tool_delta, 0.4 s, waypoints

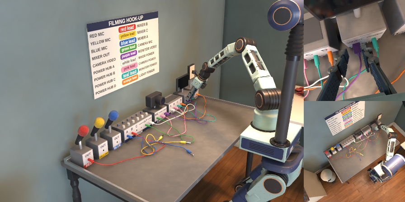R 249 822 2033, -39 86 33, 64 0 77, 32. Base. Camera 899, -1 39 92, 100 3 0

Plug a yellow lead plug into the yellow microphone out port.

R480362460479489538500 B500500500
